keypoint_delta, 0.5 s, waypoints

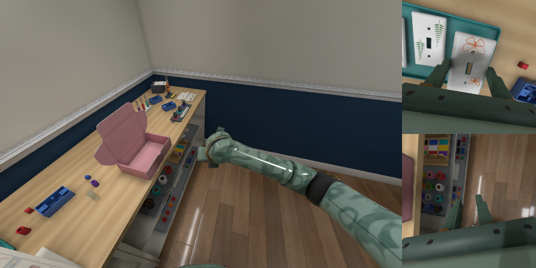R 32 473 346, -13 88 45, 99 12 4, 26. L -710 513 35, -12 99 4, 31 0 95, 69. Base. Head -2 43. Camera 593, 0 68 73, 100 0 0

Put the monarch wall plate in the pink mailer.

R500500501 L542479602511501492492501517 B500500500 E501500
